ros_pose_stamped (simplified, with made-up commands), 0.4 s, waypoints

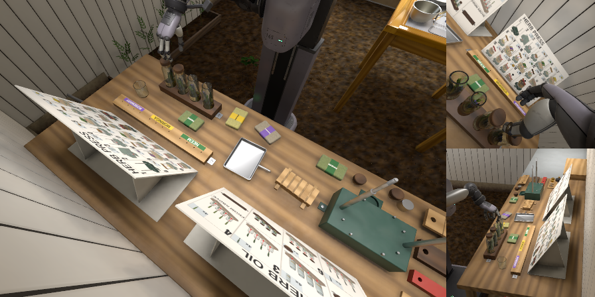R 459 -197 199, 0 0 -100, 100 0 0, 45, tips 12 11 105, 20 68 105, 5 68 105, -8 34 55. Base. Camera 863 275 652, -40 -28 -87, -58 82 0
pose: {position: {x: 0.4593, y: -0.1967, z: 0.1989}, orientation: {x: -0.708, y: -0.706, z: -0.002, w: 0.002}}
gripper: {position: 0.0447}
thumb: {thumb_x: 0.0124, thumb_y: 0.0105, thumb_z: 0.1046}
index: {index_x: 0.0199, index_y: 0.0676, index_z: 0.1053}
middle: {middle_x: 0.0048, middle_y: 0.0681, middle_z: 0.1054}
ring: {ring_x: -0.0081, ring_y: 0.0341, ring_z: 0.0549}
base: {forward: 0.0000, left: 0.0000, turn_left: 0.000}

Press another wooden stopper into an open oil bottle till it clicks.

pose: {position: {x: 0.4594, y: -0.1950, z: 0.1990}, orientation: {x: -0.708, y: -0.706, z: -0.001, w: 0.001}}
gripper: {position: 0.0449}
thumb: {thumb_x: 0.0126, thumb_y: 0.0101, thumb_z: 0.1046}
index: {index_x: 0.0197, index_y: 0.0681, index_z: 0.1053}
middle: {middle_x: 0.0048, middle_y: 0.0681, middle_z: 0.1053}
ring: {ring_x: -0.0081, ring_y: 0.0342, ring_z: 0.0546}
base: {forward: -0.0041, left: 0.0493, turn_left: 0.000}
